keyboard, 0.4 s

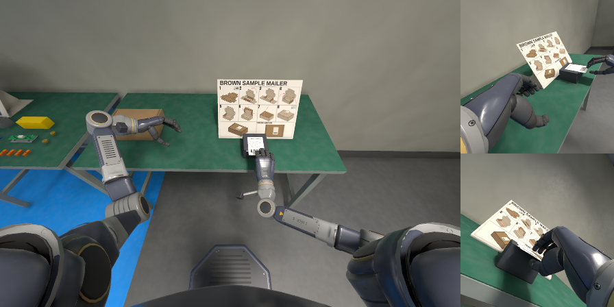R 124 565 410, 1 50 86, 1 -86 50, 19, tips 15 30 124, 21 64 125, 4 65 125, -12 65 122, -28 67 109. L -243 475 450, 55 83 -6, -53 29 -80, 60, tips 15 -9 124, 21 -84 125, 4 -84 125, -12 -85 122, -27 -87 110. Base. Head 0 53. Camera 646, 0 80 61, 100 0 0

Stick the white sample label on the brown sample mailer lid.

R> f4 w21 thumb 0 -3 1 index 0 3 1
